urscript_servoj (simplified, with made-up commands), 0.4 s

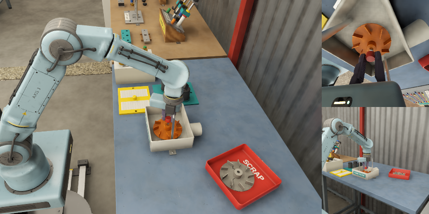R joints -10 29 -8 90 -15 71 95, 590 38 72, 0 0 -100, 91 -41 0, 21. Torso joints 394. Base. Camera 437 -581 715, 13 72 -68, 99 -15 3
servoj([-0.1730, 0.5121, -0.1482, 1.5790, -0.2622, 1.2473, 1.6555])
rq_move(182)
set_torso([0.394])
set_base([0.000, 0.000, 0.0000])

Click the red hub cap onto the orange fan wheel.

servoj([-0.1730, 0.5221, -0.1478, 1.5871, -0.2530, 1.2259, 1.6616])
rq_move(255)
